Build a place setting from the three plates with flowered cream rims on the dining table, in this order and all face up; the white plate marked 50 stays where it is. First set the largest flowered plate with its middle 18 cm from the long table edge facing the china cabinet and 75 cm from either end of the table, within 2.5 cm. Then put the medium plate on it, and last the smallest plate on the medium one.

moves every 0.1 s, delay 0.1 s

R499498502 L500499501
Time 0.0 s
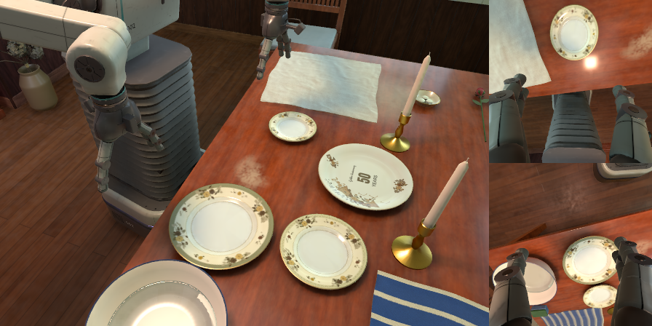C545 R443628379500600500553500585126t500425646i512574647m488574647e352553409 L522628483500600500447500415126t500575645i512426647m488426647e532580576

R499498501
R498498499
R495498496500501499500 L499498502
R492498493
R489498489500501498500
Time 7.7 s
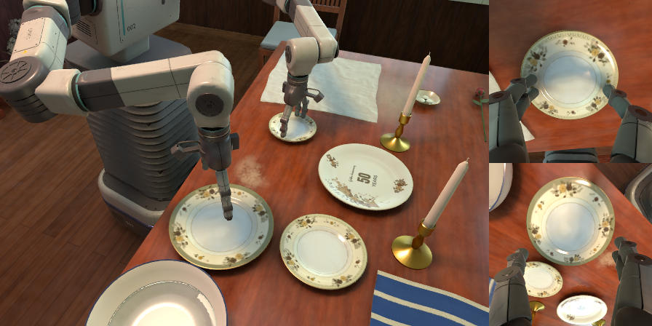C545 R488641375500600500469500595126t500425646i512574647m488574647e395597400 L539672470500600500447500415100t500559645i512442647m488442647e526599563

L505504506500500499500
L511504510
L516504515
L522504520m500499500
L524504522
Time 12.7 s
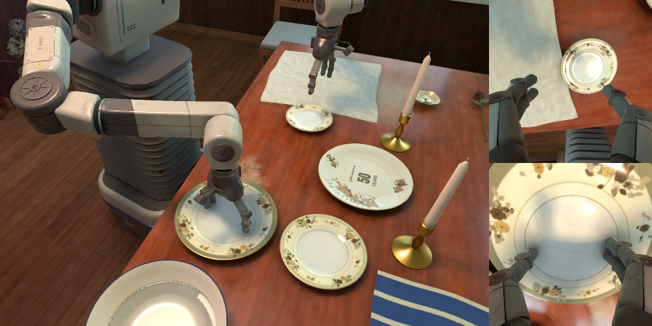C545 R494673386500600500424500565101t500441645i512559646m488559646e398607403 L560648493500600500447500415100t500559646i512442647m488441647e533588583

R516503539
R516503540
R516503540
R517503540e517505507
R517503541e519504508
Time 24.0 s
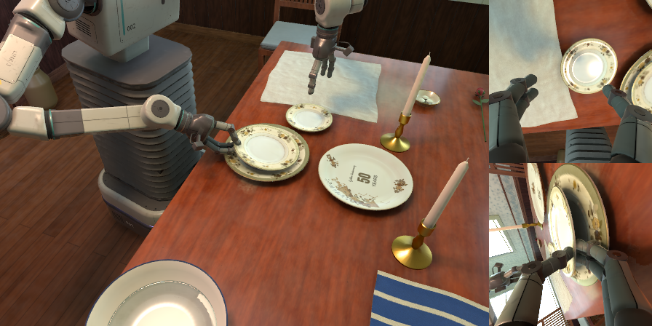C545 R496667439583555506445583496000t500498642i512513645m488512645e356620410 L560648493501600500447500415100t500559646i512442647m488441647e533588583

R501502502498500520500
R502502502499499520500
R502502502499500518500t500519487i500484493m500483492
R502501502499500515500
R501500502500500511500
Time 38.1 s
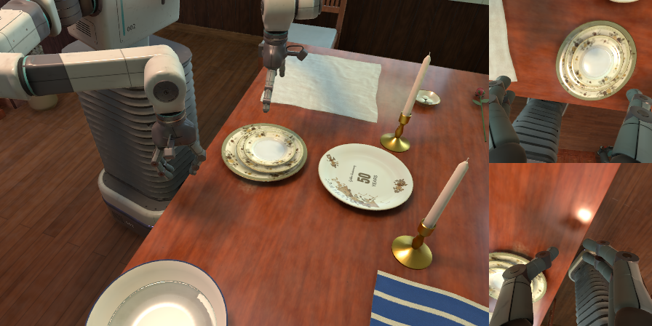C545 R465648393500600500400500493036t500473645i512527646m488526646e368587399 L521636459501600500476500403126t500591635i512410636m488410636e524584553

hold
hold
hold
hold
hold
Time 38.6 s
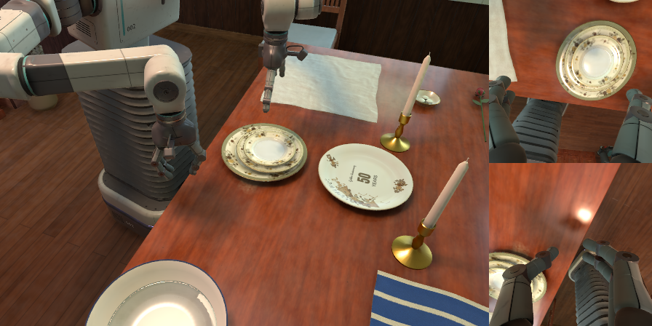C545 R465648393500600500400500493036t500473645i512527646m488526646e368587399 L521636459501600500476500403126t500591635i512410636m488410636e524584553

done
